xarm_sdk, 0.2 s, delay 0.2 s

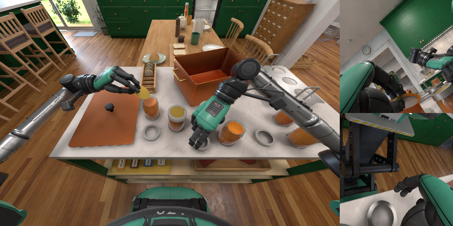R 328 -118 62, -2 1 -100, -67 74 2, 84, tips 15 -3 124, 24 97 126, 7 96 125, -10 40 66, -21 39 59. L 463 122 148, 1 -87 -49, 0 49 -87, 0, tips 15 -40 124, 24 -53 126, 7 -54 125, -10 -43 56, -22 -42 50. Base. Head 0 43. Camera 150 0 416, 61 0 -79, 0 -100 0
right.set_servo_cartesian([327.7, -117.7, 62.4, 178.9, -0.3, -137.6])
right.set_gripper_position(745)
right.move_thumb(14.9, -2.9, 124.5)
right.move_index(23.9, 96.6, 125.7)
right.move_middle(6.6, 96.1, 125.4)
right.move_ring(-10.0, 40.0, 65.7)
right.move_little(-21.1, 38.7, 59.1)
left.set_servo_cartesian([463.1, 122.4, 148.1, -119.6, 0.3, -179.4])
left.set_gripper_position(0)
left.move_thumb(14.9, -39.6, 124.2)
left.move_index(24.4, -52.9, 125.9)
left.move_middle(6.7, -54.4, 125.3)
left.move_ring(-10.0, -43.4, 55.6)
left.move_little(-22.0, -42.0, 50.5)
base.move(0.0, 0.0, 0.0)
head.move(0.1, 43.1)

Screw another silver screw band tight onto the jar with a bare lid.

right.set_servo_cartesian([326.4, -117.3, 51.4, 179.7, 0.3, -134.6])
right.set_gripper_position(744)
right.move_thumb(14.6, -2.4, 124.5)
right.move_index(23.9, 96.1, 125.7)
right.move_middle(6.5, 95.9, 125.3)
right.move_ring(-10.0, 40.0, 65.9)
right.move_little(-21.2, 38.8, 58.7)
left.set_servo_cartesian([462.4, 122.4, 147.6, -119.6, 0.1, -179.7])
left.move_thumb(17.0, -54.2, 118.9)
left.move_index(22.1, -45.4, 122.8)
left.move_middle(5.9, -47.3, 122.1)
left.move_ring(-10.1, -43.6, 55.5)
left.move_little(-21.7, -42.0, 50.4)
